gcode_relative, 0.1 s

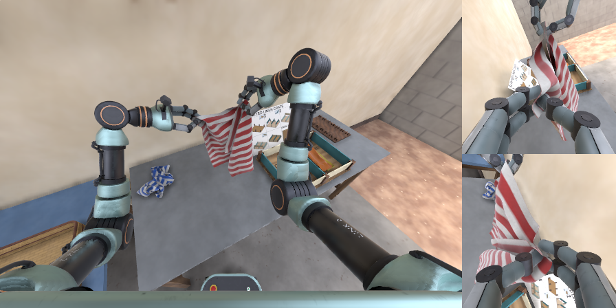R 620 -41 566, 48 57 -66, 81 0 59, 0, tips 0 -3 141, 12 7 145, -12 6 144. L 581 120 532, 47 -79 -39, -87 -33 -37, 0, tips 0 6 145, 12 -2 146, -12 -1 146. Base. Head 0 48. Camera 131 1 852, 67 0 -74, 0 -100 0

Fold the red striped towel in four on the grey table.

T2 G91 G1 X1.4 Y1.7 Z9.1 A2.3 B-3.0 C-1.6 S0.0
